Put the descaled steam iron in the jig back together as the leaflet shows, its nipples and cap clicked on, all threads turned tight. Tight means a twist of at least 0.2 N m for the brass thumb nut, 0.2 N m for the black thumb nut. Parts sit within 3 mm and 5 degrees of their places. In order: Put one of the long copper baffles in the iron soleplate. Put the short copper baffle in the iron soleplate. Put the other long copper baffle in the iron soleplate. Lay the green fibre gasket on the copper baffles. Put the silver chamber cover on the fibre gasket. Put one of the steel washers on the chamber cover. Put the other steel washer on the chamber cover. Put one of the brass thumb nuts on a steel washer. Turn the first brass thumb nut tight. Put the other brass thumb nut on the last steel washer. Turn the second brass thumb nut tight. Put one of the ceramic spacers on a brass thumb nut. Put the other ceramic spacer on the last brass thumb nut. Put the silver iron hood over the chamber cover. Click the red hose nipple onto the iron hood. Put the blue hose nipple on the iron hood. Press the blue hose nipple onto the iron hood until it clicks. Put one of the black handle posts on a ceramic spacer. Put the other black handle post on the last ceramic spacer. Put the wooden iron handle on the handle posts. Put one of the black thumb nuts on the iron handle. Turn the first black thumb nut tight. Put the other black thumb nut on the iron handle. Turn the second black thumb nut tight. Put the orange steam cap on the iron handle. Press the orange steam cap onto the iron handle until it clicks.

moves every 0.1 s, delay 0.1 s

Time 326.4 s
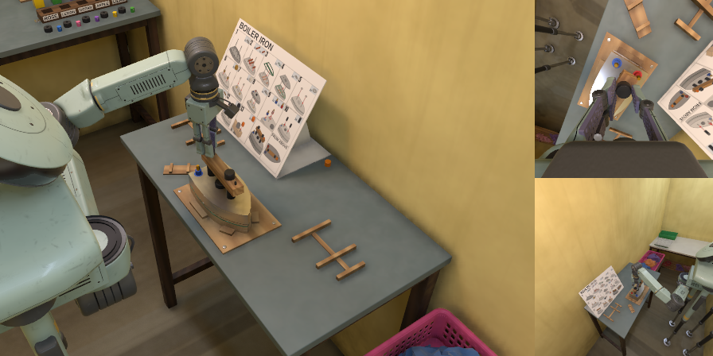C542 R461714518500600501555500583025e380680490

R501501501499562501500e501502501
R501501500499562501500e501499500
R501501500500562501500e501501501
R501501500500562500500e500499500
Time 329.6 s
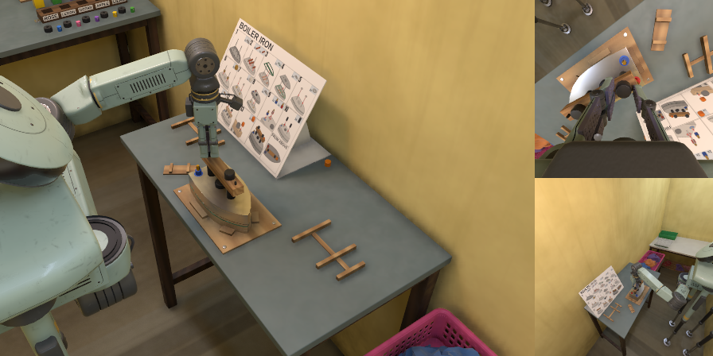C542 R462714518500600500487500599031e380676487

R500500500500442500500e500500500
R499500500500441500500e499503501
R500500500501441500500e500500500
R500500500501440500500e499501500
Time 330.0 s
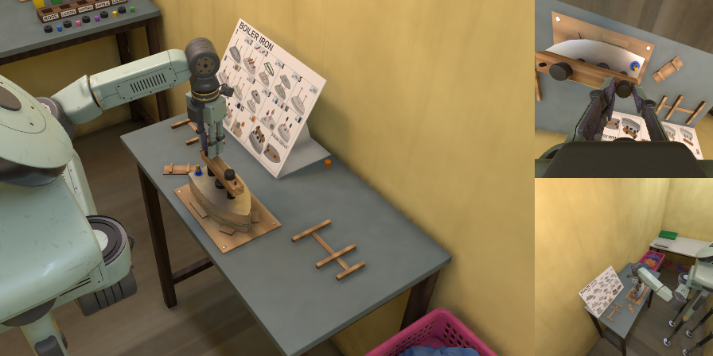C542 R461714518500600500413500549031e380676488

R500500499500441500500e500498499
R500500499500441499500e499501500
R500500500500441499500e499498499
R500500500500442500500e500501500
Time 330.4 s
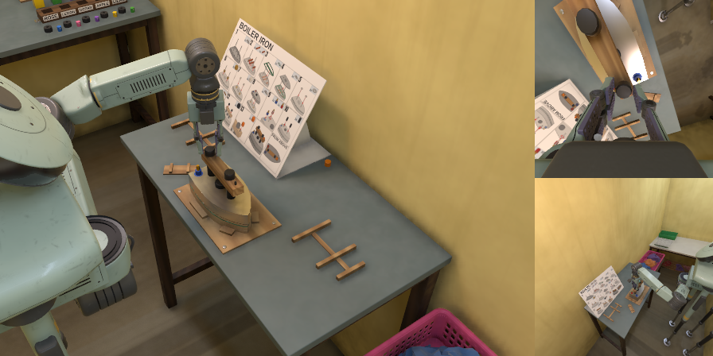C542 R462714518500600501405500467031e380676487

R500500500500442500500e501501501
R500500500500441500500e501501501
R500500500500441500500e500499500
R500500500500445500500e500501500
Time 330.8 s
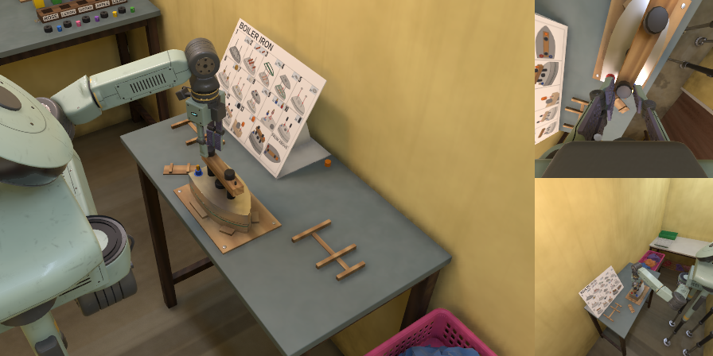C542 R462714518500600500451500413031e380676488

R500500500500464500500
Re500502501
R500500500500498500500
hold
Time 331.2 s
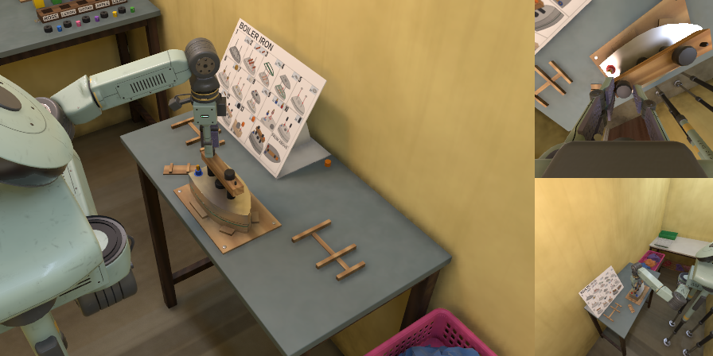C542 R462714518499600500501500400031e380676488

R501500500500500500492
hold
R500500500
hold
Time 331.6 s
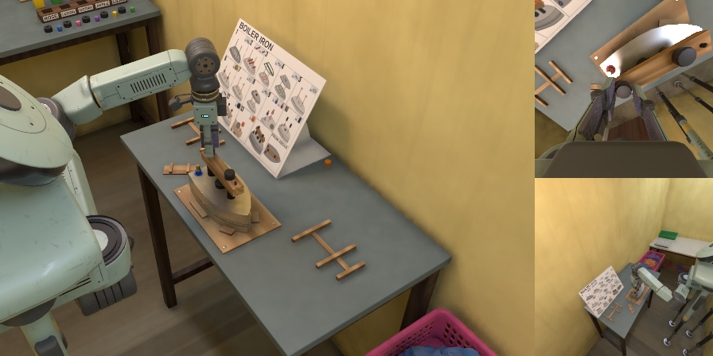C542 R462714518500600500501500400026e380676488

hold
R500500500500500500496
R500500500500504500500
R500500500500523500500
R500500500500544500500
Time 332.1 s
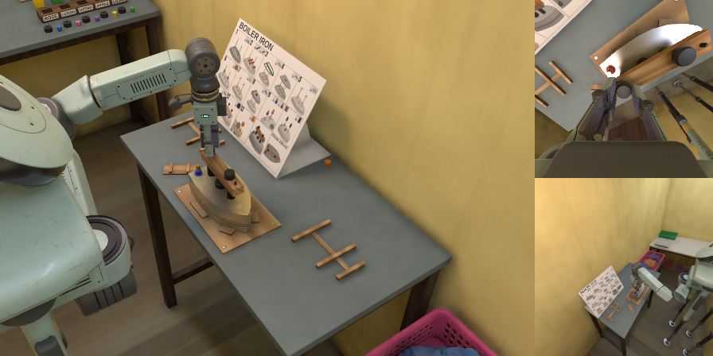C542 R462714518500600500499500400026e380676488

R500500500500556500500e500509504
R500500500500559500500
R500500500500559500500e500501500
R500500500500558500500e500500500
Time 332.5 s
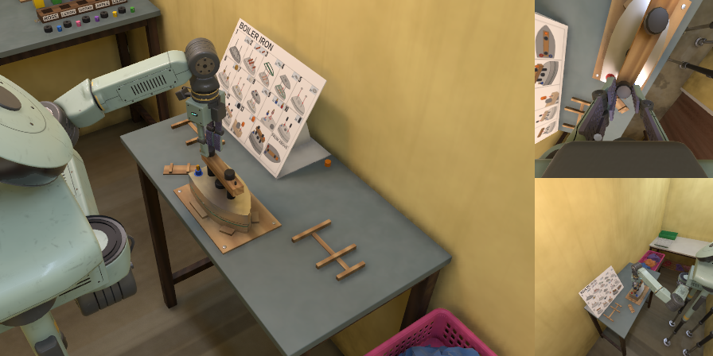C542 R462714518500600500435500424026e381681490

R500500501500559500500e500497499
R500500501500559501500e500500500
R500500501500558501500e500498499
R500500501500558501500e500500500
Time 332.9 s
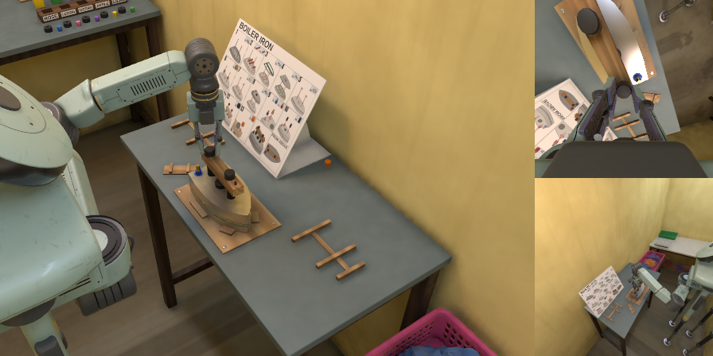C542 R462714518500600501400500497026e380680490

R500500501500559500500e500498499
R500500501500558500500e500499500
R500500501500559500500e501503502
R500500500500559501500e501501501
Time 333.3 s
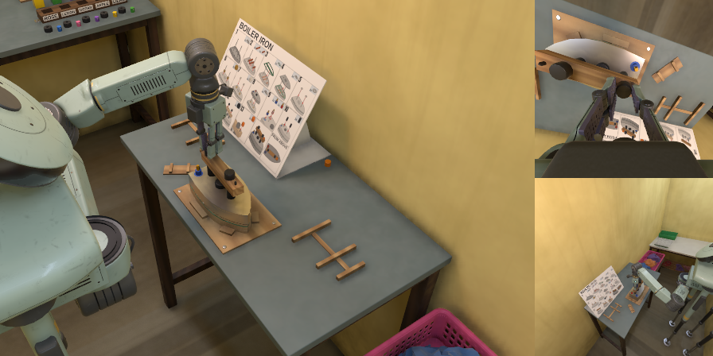C542 R462714518500600501430499572025e380680490

R501500500500559501500e501501501
R501500500500558500500e500497499
R500500500500558500500e500500500
R500500500500558500500e500498499
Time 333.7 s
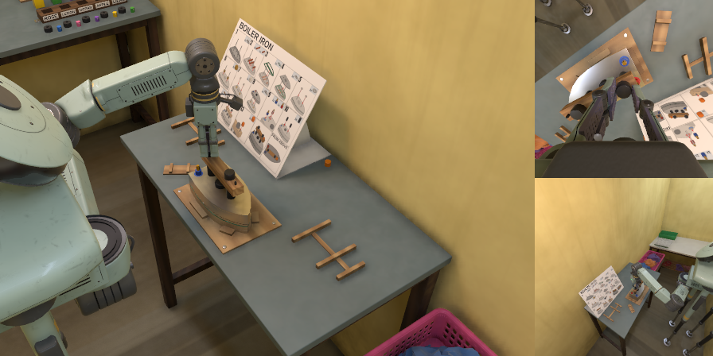C542 R462714518500600501506499600025e380681490

R500500500500558501500e501500500
R500500500500558501500e501497499
R500500500499559501500
R500500500499558501500e501499500
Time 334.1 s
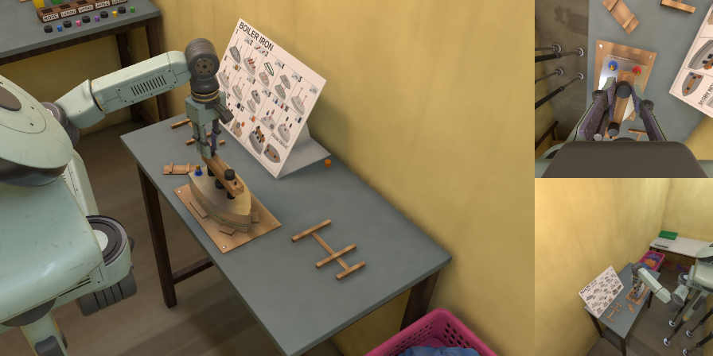C542 R462714518500600501578500562025e380680490

R500500500499558501500e501500501
R500500500500558500500e499495498
R500500500500558501500e501501501
R500500500500558501500e501500500
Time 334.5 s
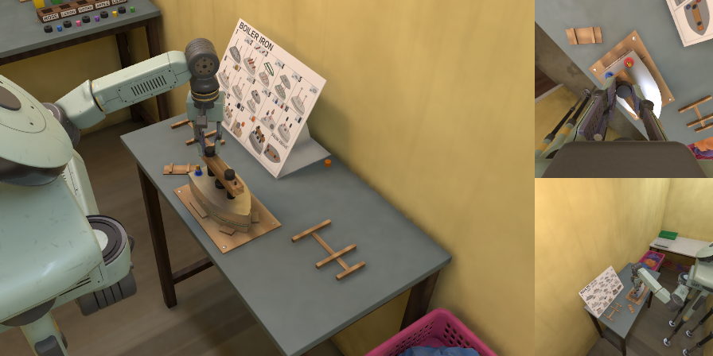C542 R462714518500600500599500484025e380681490

R500500500500559501500e501502501
R500500500500555500500
R500500500500536500500
R500500500500515500500
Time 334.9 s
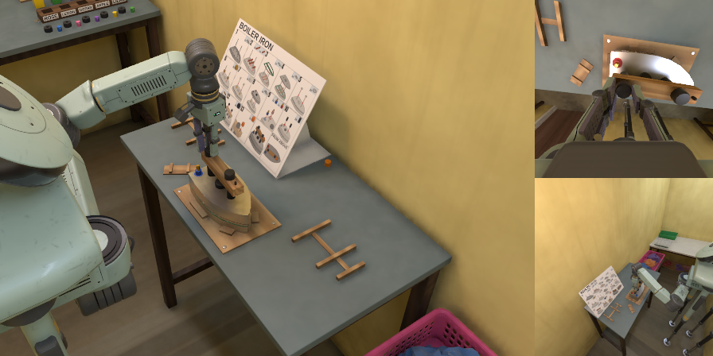C542 R462714518500600500551500414025e381683491

hold
hold
R500500500500500500510
R500500500500500500505
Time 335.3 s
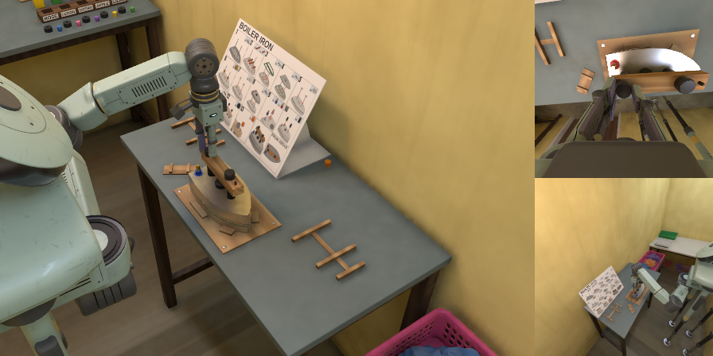C542 R462714518500600500546500411025e381684491

hold
hold
R500500500500496500500
R500500500500477500500e499489495
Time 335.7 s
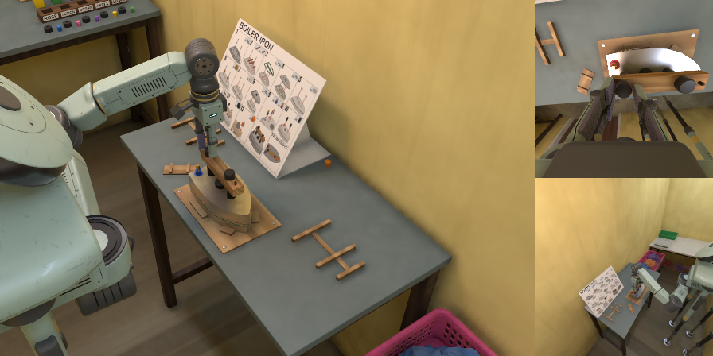C542 R462714518500600500546500411031e381684491

R500500500500456500500
R500500500500445500500
R500500500500442500500
R500500500500442500500e499491496
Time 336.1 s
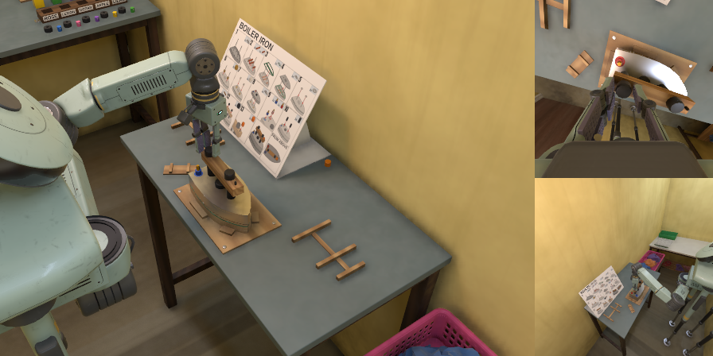C542 R462715518499600500584501446031e380678489

R500499500501440499500e499496498
R500500500501440499500e498502500
R500500501500442500500e500499499
R500500501500443500500e501501501
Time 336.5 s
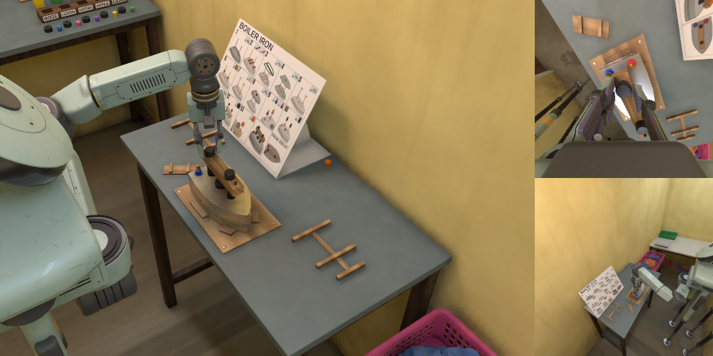C542 R462714518500600501594500535031e380676487

R500500500500441500500e500501501
R500500500500442499500e499501500
R500500500500442499500e499501500
R499500500500442500500e499502500
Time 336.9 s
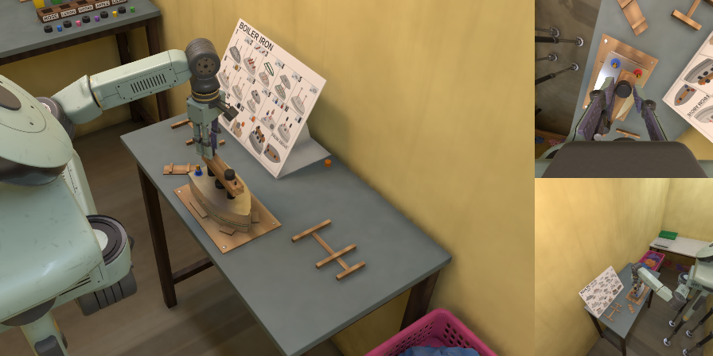C542 R462714518500600500547500588031e380676488

R500500500500441500500e500500500
R500500500501440500500e500500500
R500500500501441500500e500499500
R500500500500442500500e500500500
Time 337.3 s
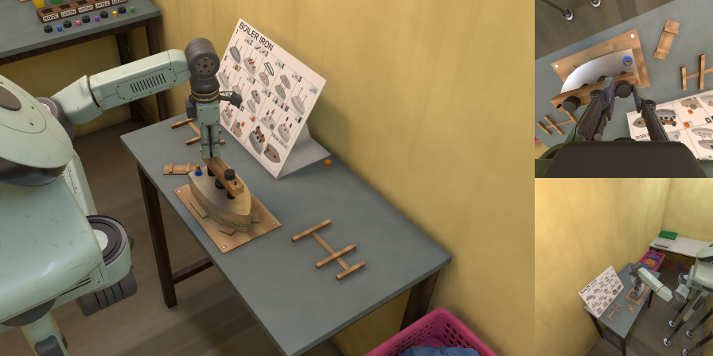C542 R462714518500600501466499594031e380676488

R500500500500441499500e500499499
R500500500500441500500e500500500
R499500500500441500500e500499500
R500500500500441500500e500500500
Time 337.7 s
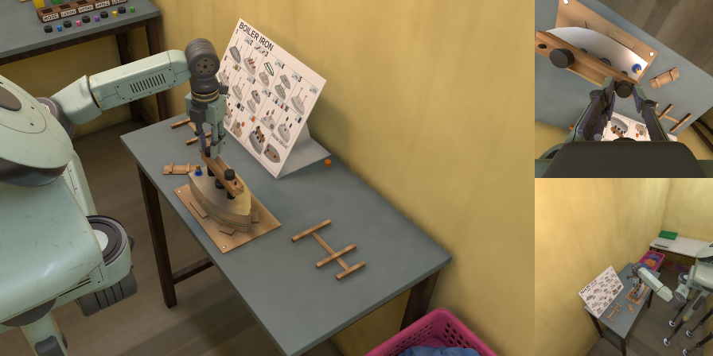C542 R462714518499600500405499530031e380676488

R500500500500441500500e499500499
R500500499501442500500e500501500
R500500499501441500500e499500500
R500500500500442499500e499500500
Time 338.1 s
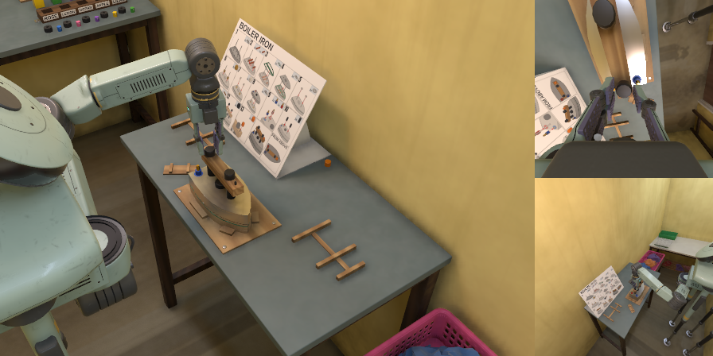C542 R462714518499600500409500458031e380676487

R500500501500442499500e500500500
R500500500500441500500e500500500
R500500500500444500500e501500500
R500500500500465500500
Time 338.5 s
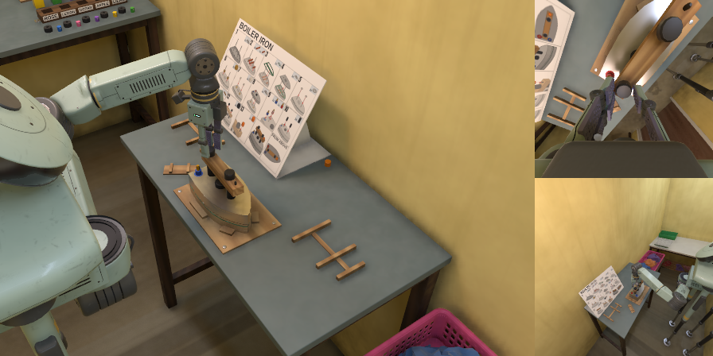C542 R462715518500600500470500405031e380676487

R500500500500487500500
hold
R500500500500500500500
R500500500500500500492
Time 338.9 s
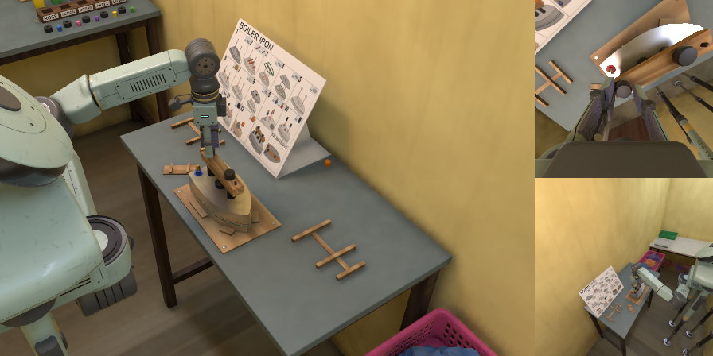C542 R462714518499600500501500400031e380675487

hold
hold
hold
hold
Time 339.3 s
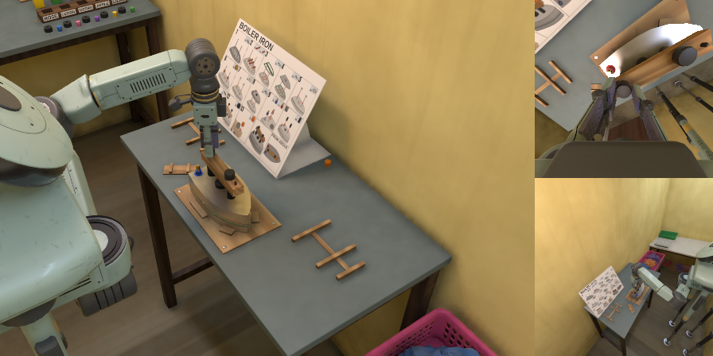C542 R462714518499600500501500400026e380675487

R500500500500500500496
R500500500500504500500
R500500500500523500500
R500500500500544500500e502518510
R500500500500556500500
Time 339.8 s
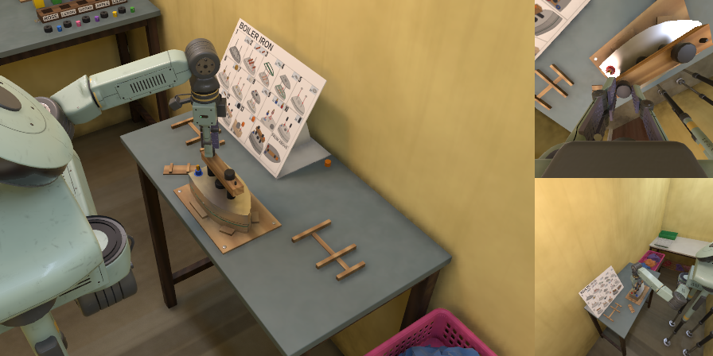C542 R462714518499600500489500401025e380676488

R500500500500559500500e501507504
R500500500500558500500e500500500
R500500500500558500500e500497498
R500500500499558501500e501500500
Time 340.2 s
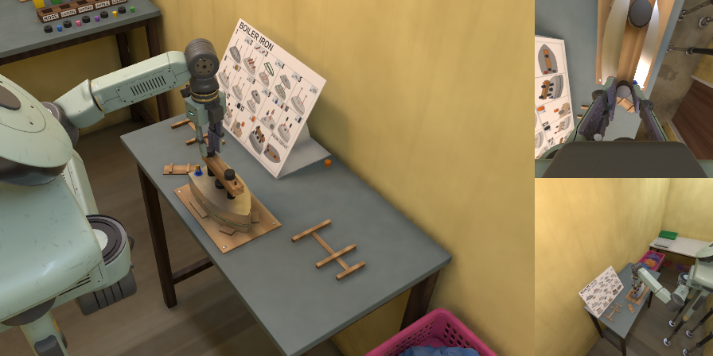C542 R462714518500600501415500448025e380680490

R500500500499559501500e501497499
R500500500500558501500e501500501
R500500500500558500500e500498499
R500500500500560500500
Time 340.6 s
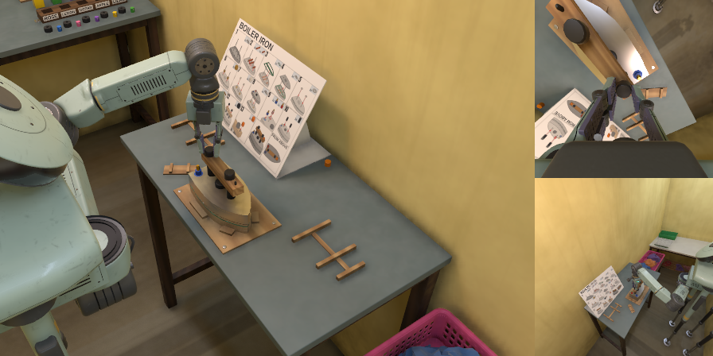C542 R462714518500600501404499528025e380680490

R500500500500558501500e500500500
R500500500500557501500e501501501
R500500500500558500500e499496498
R500500500499559500500e501501501
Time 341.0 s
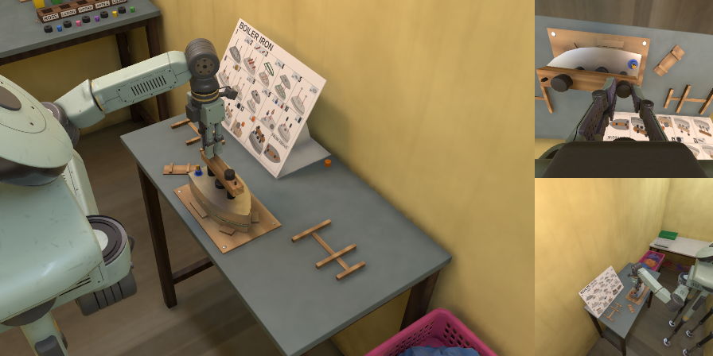C542 R462715518500600501446499584025e380681490

R500500500499559501500e500497499
R500500500500559501500e501501501
R500500500500560501500e500497499
R500500500499560501500e501502501
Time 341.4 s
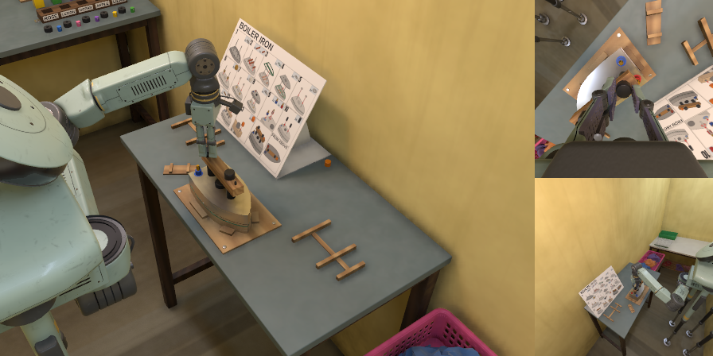C542 R462715518500600501526499597025e380680490

R500500500499558501500e501500500
R500500500499559501500e501502501
R500500500499559501500e501498500
R500500500500558501500e500500500
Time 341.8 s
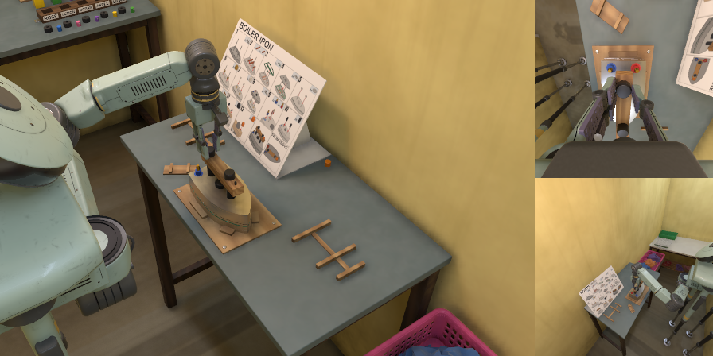C542 R462715518500600501589500545025e380681490

R500500500500558501500e500498499
R500500500500559501500e500500500
R500500500500560501500
R500500500500559501500e502505503
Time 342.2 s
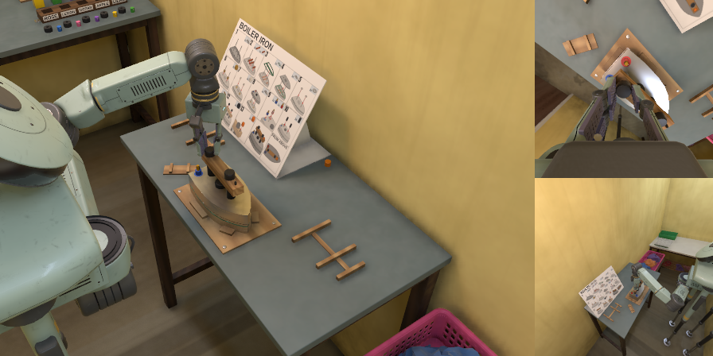C542 R462715518500600501594500465025e380681490

R500500500500554501500e500500500
R500500500500535500500
hold
hold
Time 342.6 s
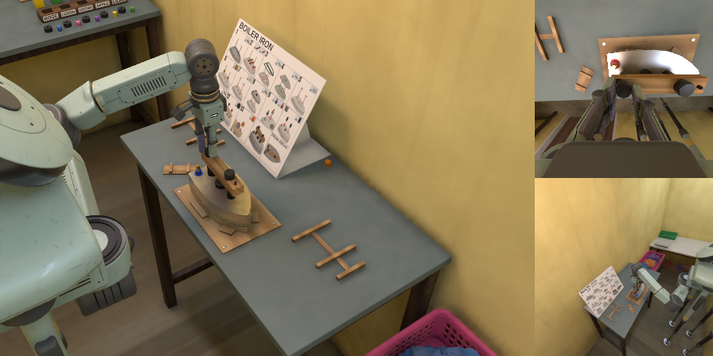C542 R462715518500600500548500412025e381682491

hold
R500500500500500500510
R500500500500500500505
hold
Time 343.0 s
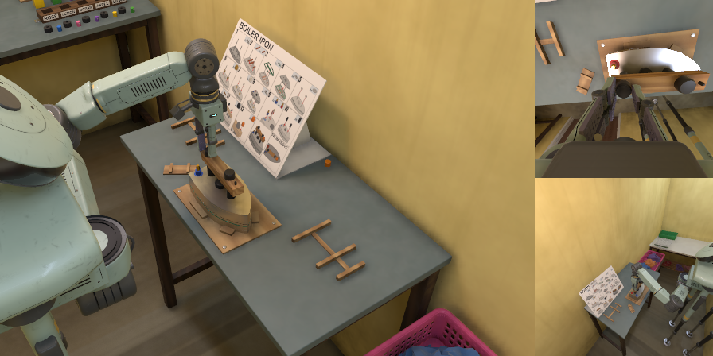C542 R462715518500600500546500411031e381683491

hold
R500500500500488500500
R500500500500466500500
R500500500500449500500e497480490
